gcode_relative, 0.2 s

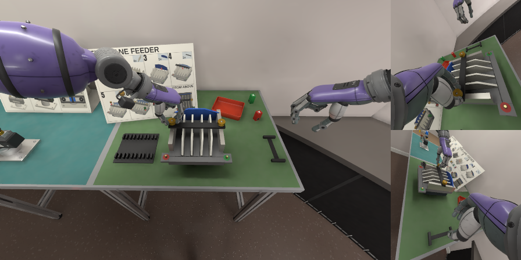R 442 -312 197, 0 0 -100, 66 75 0, 35, tips 15 21 125, 24 72 125, 6 72 125, -10 40 66. L 498 77 151, 0 1 -100, -45 89 0, 18, tips 16 -30 124, 24 -63 126, 6 -63 125, -10 -41 58. Base. Head 0 50. Camera 158 0 504, 64 0 -76, 0 -100 0

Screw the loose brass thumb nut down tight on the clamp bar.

T1 G91 G1 X0.0 Y0.0 Z0.0 A0.0 B0.0 C0.0 S36.1
T2 G91 G1 X0.0 Y0.0 Z0.0 A0.0 B0.1 C-15.4 S2.6
T2 M100 (thumb) -1.1 0.1 -0.2
T2 M100 (ring) 0.0 -0.9 -1.3
